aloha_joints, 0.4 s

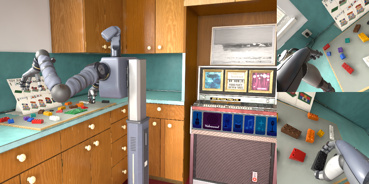R joints 72 48 -89 141 40 -111 118, 396 -190 69, 0 0 -100, 85 -53 0, 58, tips 15 10 124, 23 83 125, 6 83 125, -10 40 62, -21 40 55. L joints -16 71 51 129 79 -94 24, 382 418 238, 0 0 -100, -100 0 0, 96, tips 15 12 123, 21 -106 124, 4 -106 125, -13 -107 122, -28 -104 102. Torso joints 744. Base. Camera -809 1490 413, 42 -90 -13, -91 -42 -1
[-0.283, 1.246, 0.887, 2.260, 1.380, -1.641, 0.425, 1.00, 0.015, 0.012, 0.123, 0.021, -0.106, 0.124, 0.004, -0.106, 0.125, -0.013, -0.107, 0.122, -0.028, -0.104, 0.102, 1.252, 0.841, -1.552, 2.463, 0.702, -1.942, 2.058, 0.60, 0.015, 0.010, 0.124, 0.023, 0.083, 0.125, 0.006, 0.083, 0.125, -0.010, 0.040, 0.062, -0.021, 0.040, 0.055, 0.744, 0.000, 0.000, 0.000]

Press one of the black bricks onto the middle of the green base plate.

[-0.283, 1.248, 0.887, 2.259, 1.381, -1.641, 0.425, 1.00, 0.015, 0.012, 0.123, 0.021, -0.106, 0.124, 0.004, -0.106, 0.125, -0.013, -0.107, 0.122, -0.028, -0.104, 0.102, 1.373, 0.858, -1.626, 2.499, 0.685, -1.635, 1.687, 0.45, 0.016, 0.035, 0.121, 0.023, 0.071, 0.125, 0.006, 0.068, 0.122, -0.010, 0.040, 0.058, -0.021, 0.040, 0.053, 0.744, 0.000, 0.000, 0.000]
